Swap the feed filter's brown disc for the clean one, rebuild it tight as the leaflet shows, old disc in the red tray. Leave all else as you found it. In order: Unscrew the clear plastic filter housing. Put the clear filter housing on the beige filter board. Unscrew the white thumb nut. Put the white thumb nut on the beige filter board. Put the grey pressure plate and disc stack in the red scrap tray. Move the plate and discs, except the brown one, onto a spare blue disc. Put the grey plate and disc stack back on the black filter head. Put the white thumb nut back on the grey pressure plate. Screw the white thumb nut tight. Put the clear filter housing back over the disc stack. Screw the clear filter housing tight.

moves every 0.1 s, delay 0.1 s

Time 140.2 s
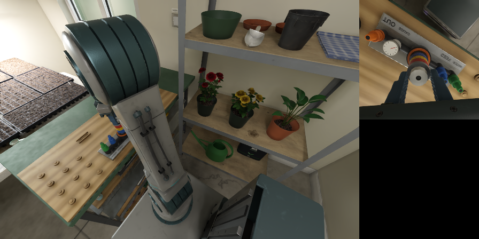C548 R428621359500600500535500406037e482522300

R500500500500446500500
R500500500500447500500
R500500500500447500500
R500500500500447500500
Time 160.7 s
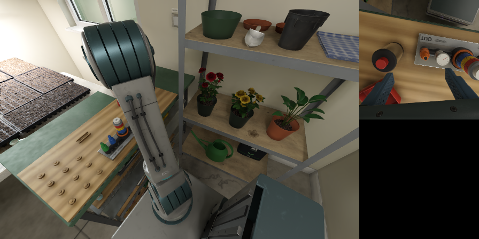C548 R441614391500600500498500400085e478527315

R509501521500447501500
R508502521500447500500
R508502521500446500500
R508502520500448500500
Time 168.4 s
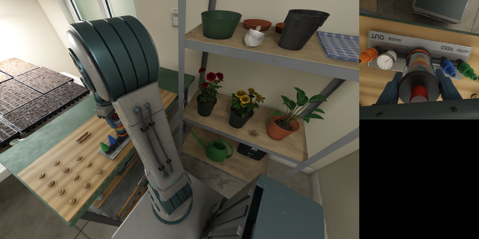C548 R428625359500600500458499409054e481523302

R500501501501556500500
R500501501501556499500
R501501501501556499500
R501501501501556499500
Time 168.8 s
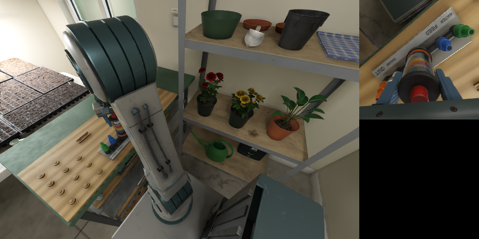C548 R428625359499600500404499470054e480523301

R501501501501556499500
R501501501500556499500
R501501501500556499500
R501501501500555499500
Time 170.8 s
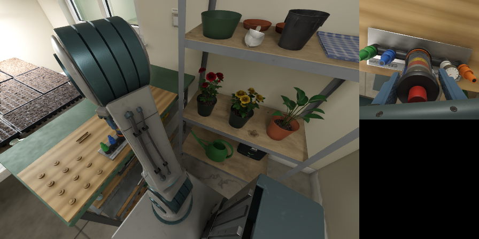C548 R429625359500600500519500598063e478523300

R500499500500489500500
R500500499500468500500
R500500500500453500500
R500500500500448500500
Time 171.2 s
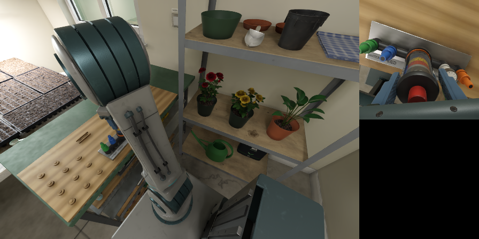C548 R429625359500600500488500599063e478523300

R500500500500448500500
R500500500499448500500
R500500500499448500500
R500500500500448500500
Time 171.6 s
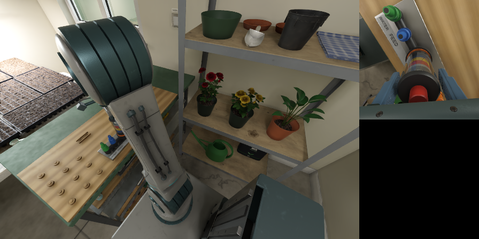C548 R428625359500600500421500561063e479523301

R500499499500448500500
R500499499500448500500
R500500500500448500500
R500500500500448500500
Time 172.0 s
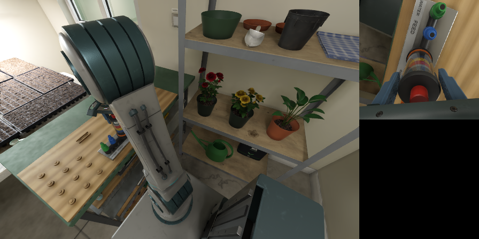C548 R428625359500600500401500488063e480523301

R500500500500448500500
R500500500500448500500
R500500500499448500500
R500500500499448499500
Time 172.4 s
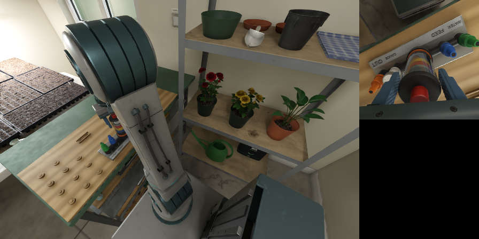C548 R428625359500600500439500421063e480523301

R500500500500448500500
R500500500500448500500
R500500499500448500500
R500500500500448500500
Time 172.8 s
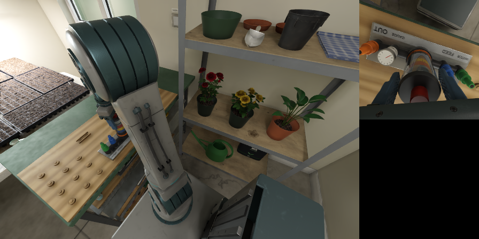C548 R428625359500600500512500401063e481523302

R500500500500448500500
R500500500500448500500
R500500500500448500500
R500500500500448500500
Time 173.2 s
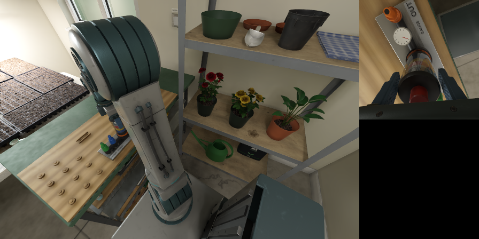C548 R428625359500600500579500439063e482523302

R500500500500460500500
R500500500500480500500
hold
hold
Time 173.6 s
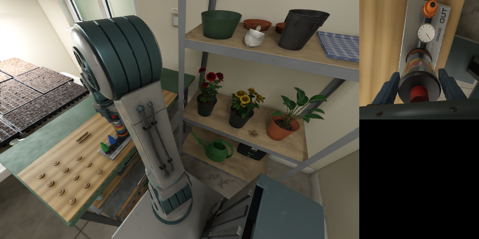C548 R428625359500600500598500481063e482523303

R500500500500501500460
R500500500500501500460
R500500500500500500490
R500500500500500500490
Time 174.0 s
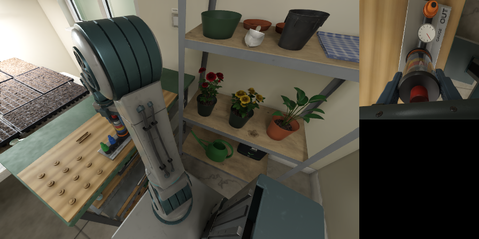C548 R428625359500600500598500481054e482523303

R500500500500504500490
R500500500500522500500
R500500500500541500500
R500500500500550500500
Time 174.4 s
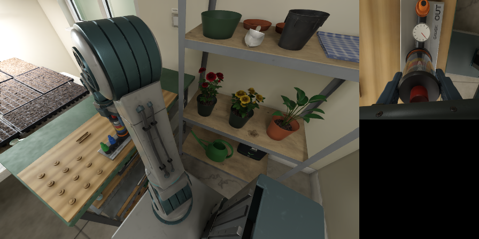C548 R428625359500600500587500451054e482523303

R500500500500552500500
R500500500500552500500
R500500500500552500500
R500500500501552500500
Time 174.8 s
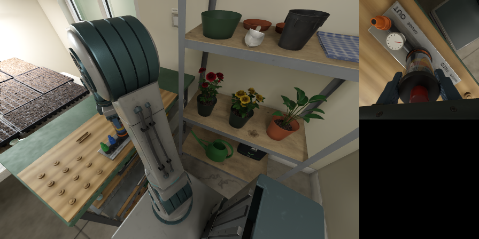C548 R428625359500600500527500404054e481523302

R500500500501552500500
R500500500501552500500
R500500500501552500500
R500500500501552500500
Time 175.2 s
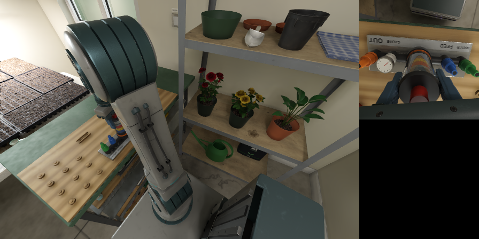C548 R428625359500600500451499413054e480523301

R500500500501552500500
R500500500501552499500
R500500500501552499500
R500500500501552499500
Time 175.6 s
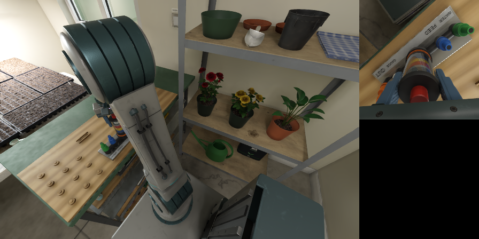C548 R428625359499600500404499473054e479523301

R501500500501552499500
R501500500500552499500
R501500500500552499500
R500500500500553499500
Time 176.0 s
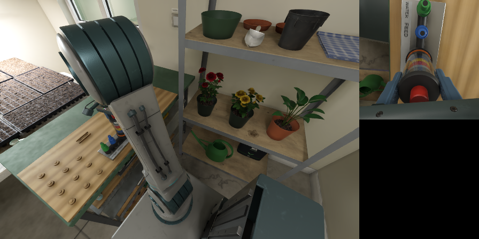C548 R428625359499600500412499548054e479523300

R500500500500553499500
R500500500500552499500
R500500500500552499500
R500500500500552499500
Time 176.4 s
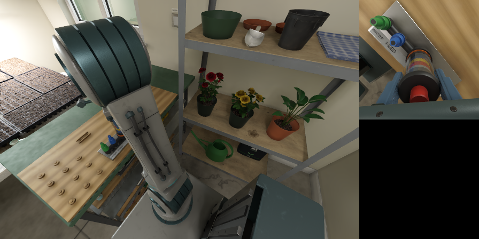C548 R428626359499600501473499596054e478523299

R500500500499548499500
R500500500499530499500
R500500500499511499500
hold
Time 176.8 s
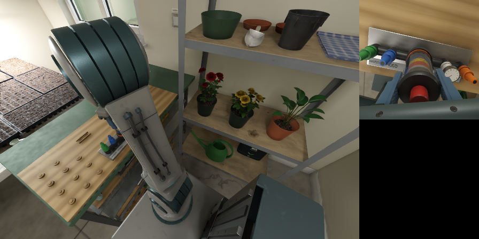C548 R428626359499600501519499598054e478523299

hold
R500500500499500499510
R500500500499500499509
hold
hold
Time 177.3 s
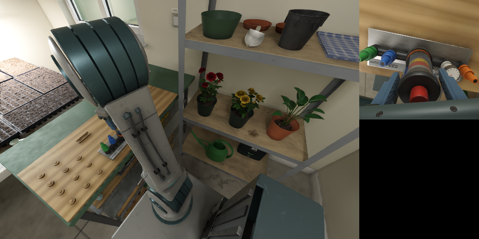C548 R428626359500600500519500598063e477523299

R501499500500496500500
R500499500500478500500
R500500500500459500500
R500500500500450500500
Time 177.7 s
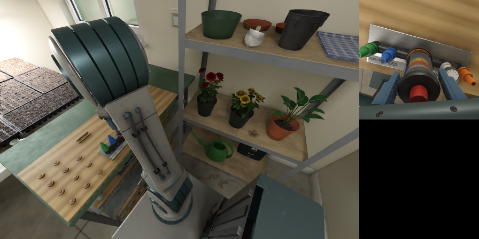C548 R428625359500600500497500600063e478523300

R500500500500448500500
R500500500499448500500
R500500500499448500500
R500500500500448500500
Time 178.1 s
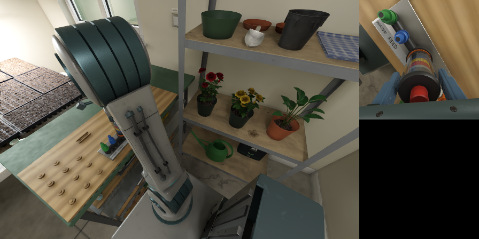C548 R428625359500600500427500569063e478523300

R500500500500448500500
R500500500500448500500
R500500500500448500500
R500500500500448500500
